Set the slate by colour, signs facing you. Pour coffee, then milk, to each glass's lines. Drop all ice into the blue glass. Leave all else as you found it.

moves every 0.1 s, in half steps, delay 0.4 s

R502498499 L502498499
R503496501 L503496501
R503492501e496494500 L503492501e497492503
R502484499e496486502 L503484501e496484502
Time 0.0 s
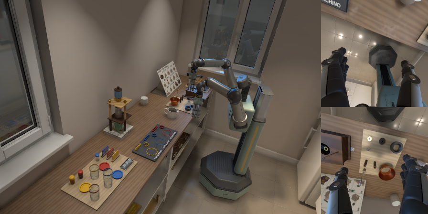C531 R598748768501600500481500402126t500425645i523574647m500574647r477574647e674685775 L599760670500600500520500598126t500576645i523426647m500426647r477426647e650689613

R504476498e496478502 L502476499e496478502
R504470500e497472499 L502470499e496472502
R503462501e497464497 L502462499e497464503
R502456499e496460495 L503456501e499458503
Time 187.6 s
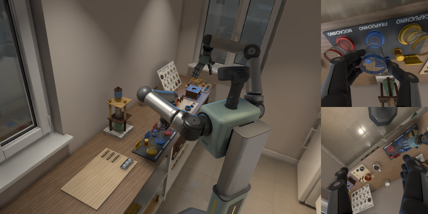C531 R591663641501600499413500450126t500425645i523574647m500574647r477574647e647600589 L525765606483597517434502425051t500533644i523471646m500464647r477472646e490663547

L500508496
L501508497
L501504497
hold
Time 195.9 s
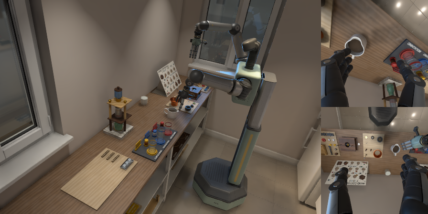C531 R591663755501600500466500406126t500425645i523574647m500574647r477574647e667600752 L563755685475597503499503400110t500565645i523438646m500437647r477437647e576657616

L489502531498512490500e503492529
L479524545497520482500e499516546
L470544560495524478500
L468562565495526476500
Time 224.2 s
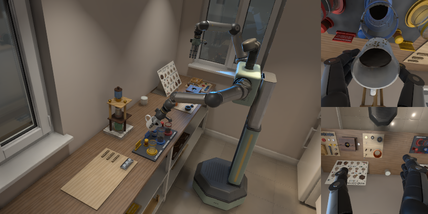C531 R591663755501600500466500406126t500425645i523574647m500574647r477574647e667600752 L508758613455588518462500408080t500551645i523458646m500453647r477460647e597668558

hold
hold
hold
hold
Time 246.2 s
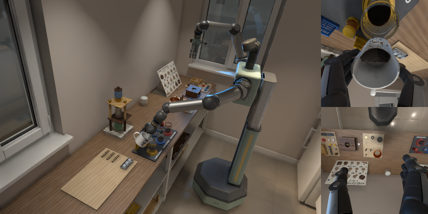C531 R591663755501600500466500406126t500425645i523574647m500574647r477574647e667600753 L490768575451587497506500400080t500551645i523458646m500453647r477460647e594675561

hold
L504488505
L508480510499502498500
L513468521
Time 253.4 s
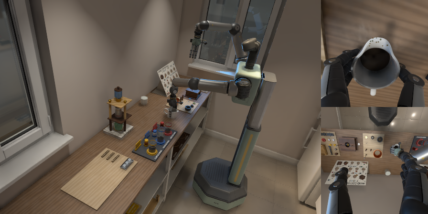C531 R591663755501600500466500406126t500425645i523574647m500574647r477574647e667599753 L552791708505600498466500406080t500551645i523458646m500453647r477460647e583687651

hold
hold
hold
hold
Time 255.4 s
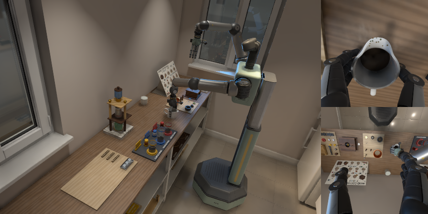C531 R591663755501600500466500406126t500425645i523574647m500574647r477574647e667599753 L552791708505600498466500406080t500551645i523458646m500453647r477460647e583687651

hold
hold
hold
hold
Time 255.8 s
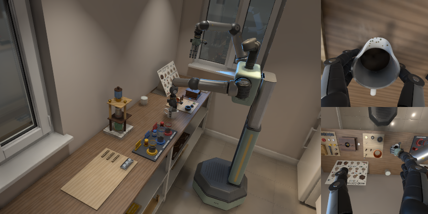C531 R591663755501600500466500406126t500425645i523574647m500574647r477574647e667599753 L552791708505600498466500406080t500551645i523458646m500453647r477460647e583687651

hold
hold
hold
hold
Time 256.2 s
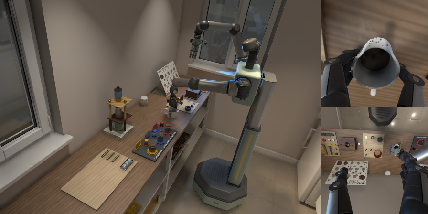C531 R591663755501600500466500406126t500425645i523574647m500574647r477574647e667599753 L552791708505600498466500406080t500551645i523458646m500453647r477460647e583687651

hold
hold
hold
hold
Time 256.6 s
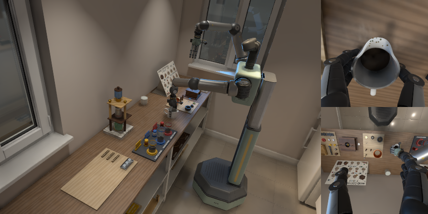C531 R591663755501600500466500406126t500425645i523574647m500574647r477574647e667599753 L552791708505600498466500406080t500551645i523458646m500453647r477460647e583687651

hold
hold
hold
hold
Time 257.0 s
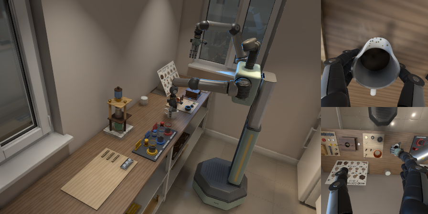C531 R591663755501600500466500406126t500425645i523574647m500574647r477574647e667599753 L552791708505600498466500406080t500551645i523458646m500453647r477460647e583687651

hold
hold
hold
hold
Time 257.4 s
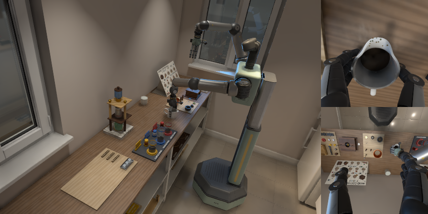C531 R591663755501600500466500406126t500425645i523574647m500574647r477574647e667599753 L552791708505600498466500406080t500551645i523458646m500453647r477460647e583687651

hold
hold
hold
hold
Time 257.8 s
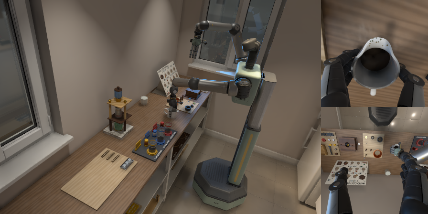C531 R591663755501600500466500406126t500425645i523574647m500574647r477574647e667599753 L552791708505600498466500406080t500551645i523458646m500453647r477460647e583687651

hold
hold
hold
hold
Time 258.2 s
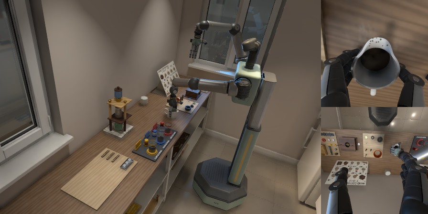C531 R591663755501600500466500406126t500425645i523574647m500574647r477574647e667599753 L552791708505600498466500406080t500551645i523458646m500453647r477460647e583687651

hold
hold
hold
hold
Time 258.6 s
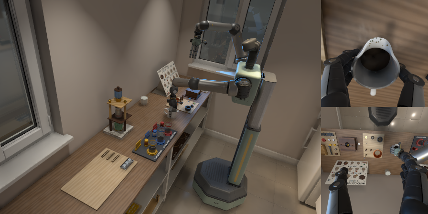C531 R591663755501600500466500406126t500425645i523574647m500574647r477574647e667599753 L552791708505600498466500406080t500551645i523458646m500453647r477460647e583687651

hold
hold
hold
hold
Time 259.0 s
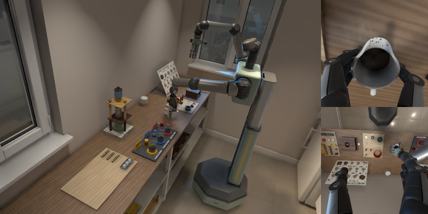C531 R591663755501600500466500406126t500425645i523574647m500574647r477574647e667599753 L552791708505600498466500406080t500551645i523458646m500453647r477460647e583687651

hold
hold
hold
hold
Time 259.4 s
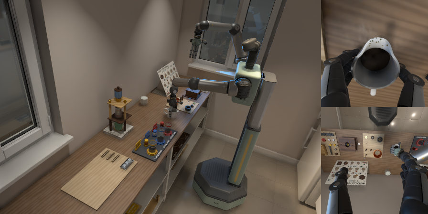C531 R591663755501600500466500406126t500425645i523574647m500574647r477574647e667599753 L552791708505600498466500406080t500551645i523458646m500453647r477460647e583687651

hold
hold
hold
hold
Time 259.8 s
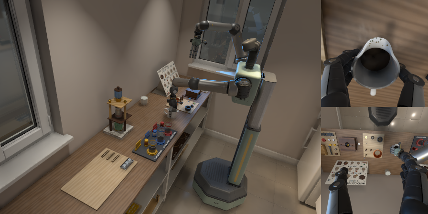C531 R591663755501600500466500406126t500425645i523574647m500574647r477574647e667599753 L552791708505600498466500406080t500551645i523458646m500453647r477460647e583687651

hold
hold
hold
hold
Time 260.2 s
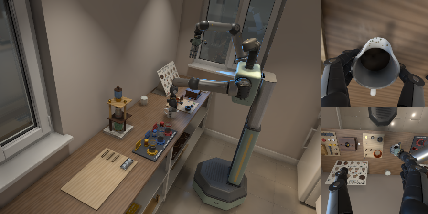C531 R591663755501600500466500406126t500425645i523574647m500574647r477574647e667599753 L552791708505600498466500406080t500551645i523458646m500453647r477460647e583687651

hold
hold
hold
hold
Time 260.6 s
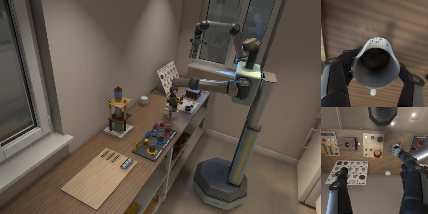C531 R591663755501600500466500406126t500425645i523574647m500574647r477574647e667599753 L552791708505600498466500406080t500551645i523458646m500453647r477460647e583687651

hold
hold
hold
hold
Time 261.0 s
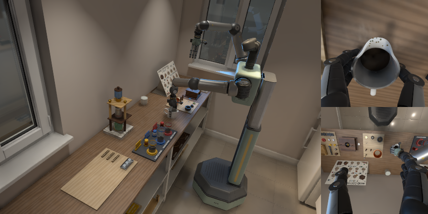C531 R591663755501600500466500406126t500425645i523574647m500574647r477574647e667599753 L552791708505600498466500406080t500551645i523458646m500453647r477460647e583687651

hold
hold
hold
hold
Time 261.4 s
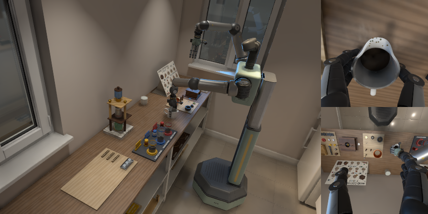C531 R591663755501600500466500406126t500425645i523574647m500574647r477574647e667599753 L552791708505600498466500406080t500551645i523458646m500453647r477460647e583687651

hold
hold
hold
hold
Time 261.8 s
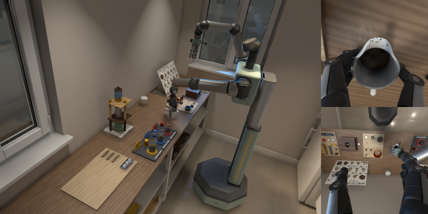C531 R591663755501600500466500406126t500425645i523574647m500574647r477574647e667599753 L552791708505600498466500406080t500551645i523458646m500453647r477460647e583687651

hold
hold
hold
hold
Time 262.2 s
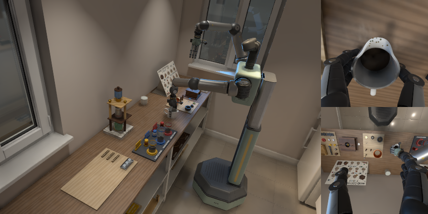C531 R591663755501600500466500406126t500425645i523574647m500574647r477574647e667599753 L552791708505600498466500406080t500551645i523458646m500453647r477460647e583687651

hold
hold
hold
hold
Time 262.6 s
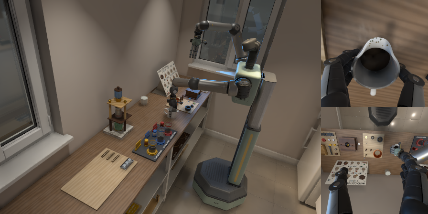C531 R591663755501600500466500406126t500425645i523574647m500574647r477574647e667599753 L552791708505600498466500406080t500551645i523458646m500453647r477460647e583687651

hold
hold
hold
hold
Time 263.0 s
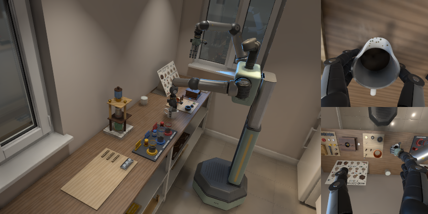C531 R591663755501600500466500406126t500425645i523574647m500574647r477574647e667599753 L552791708505600498466500406080t500551645i523458646m500453647r477460647e583687651

Lt500469497i500517497
hold
hold
hold
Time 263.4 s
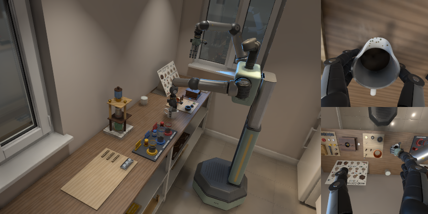C531 R591663755501600500466500406126t500425645i523574647m500574647r477574647e667599753 L552791708505600498466500406080t500551645i523458646m500453647r477460647e583687651

hold
hold
hold
hold
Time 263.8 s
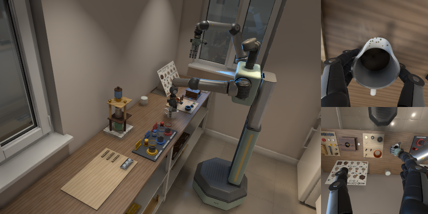C531 R591663755501600500466500406126t500425645i523574647m500574647r477574647e667599753 L552791708505600498466500406080t500551645i523459646m500453647r477460647e583687651

hold
hold
hold
hold
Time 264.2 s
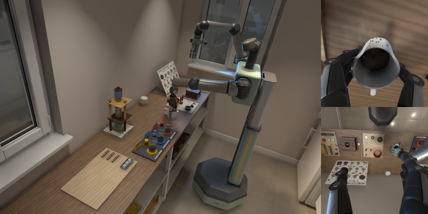C531 R591663755501600500466500406126t500425645i523574647m500574647r477574647e667599753 L552791708505600498466500406080t500551645i523459646m500453647r477460647e583687651

hold
hold
hold
hold
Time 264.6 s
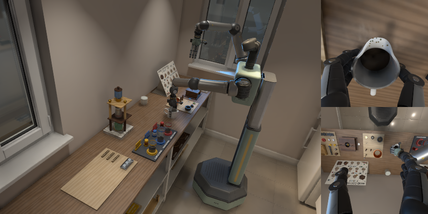C531 R591663755501600500466500406126t500425645i523574647m500574647r477574647e667599753 L552791708505600498466500406080t500551645i523459646m500453647r477460647e583687651

hold
hold
hold
hold
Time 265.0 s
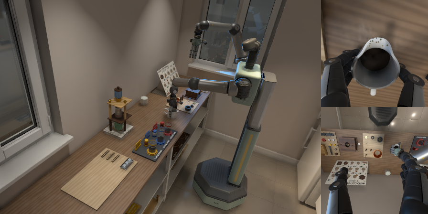C531 R591663755501600500466500406126t500425645i523574647m500574647r477574647e667599753 L552791708505600498466500406080t500551645i523459646m500453647r477460647e583687651

hold
hold
Lt500481500i500510499m500510500r500510499
Lt500497500i500502500m500502500r500502500
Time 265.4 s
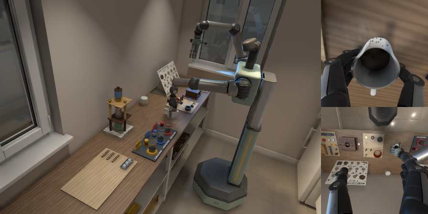C531 R591663755501600500466500406126t500425645i523574647m500574647r477574647e667599753 L552791708505600498466500406080t500551645i523459646m500453647r477460647e583687651

Lt500501500i500499500m500499500r500499500
hold
Li500499500m500499500r500499500
Lt500501500i500499500m500499500r500499500
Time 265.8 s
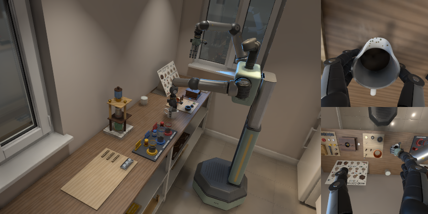C531 R591663755501600500466500406126t500425645i523574647m500574647r477574647e667599753 L552791708505600498466500406080t500551645i523458646m500453647r477460647e583687651

Lt500503500i500496500m500496500r500496500
Lt500506500i500488500m500493500r500489500
Lt500509500i500486500m500490500r500485500
Lt500510500i500486500m500489500r500485500
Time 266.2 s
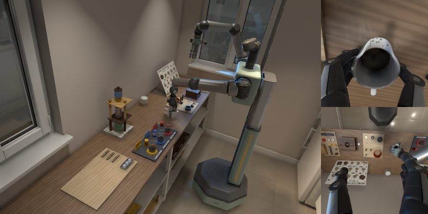C531 R591663755501600500466500406126t500425645i523574647m500574647r477574647e667599753 L552791708505600498466500406085t500553645i523457646m500451647r477458647e583687651

Lt500506500i500492500m500493500
Lt500502500m500497500
Lt500499500
hold
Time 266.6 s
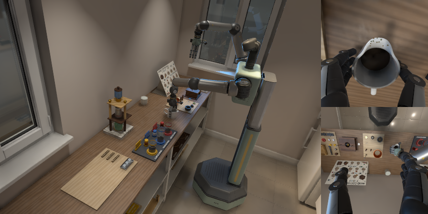C531 R591663755501600500466500406126t500425645i523574647m500574647r477574647e667599753 L552791708505600498466500406099t500560645i523445647m500443647r477446647e583687651

hold
L503490497
L503478497
L501464497
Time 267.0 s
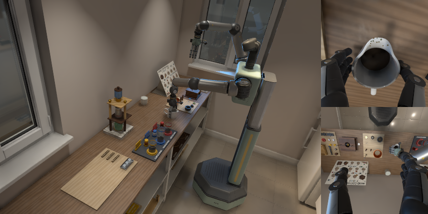C531 R591663755501600500466500406126t500425645i523574647m500574647r477574647e667599753 L552791708505600498466500406106t500562645i523439647m500439647r477439647e583687651

L502452495
L500442485
L499438472t500497500i500502500m500502500r500502500e483456470
L496438452t500495500i500505500m500504500r500504500e480446452
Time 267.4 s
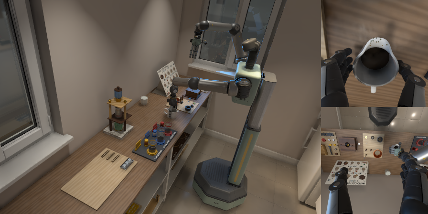C531 R591663755501600500466500406126t500425645i523574647m500574647r477574647e667599753 L552788708505600498466500406106t500562645i523439647m500439647r477439647e582685650

L495440435e481446437
L494442421i500504500m500504500r500504500e482448425
Re491504495 L494446412499500498500t500500501i500501500m500501500r500501500e489446420
L493448408t500492501i500505500m500504500r500505500e494452416
